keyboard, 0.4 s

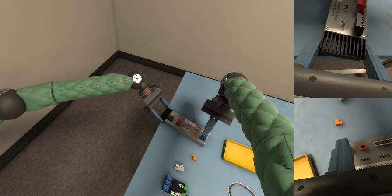R 240 557 321, -39 77 -51, -79 1 61, 0. L 98 618 454, 65 57 -50, -60 0 -80, 70. Camera 637, 2 74 67, 100 -2 0

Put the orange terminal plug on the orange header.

R> a4 r10 s24 i4 e24 l3 z31 L> x10
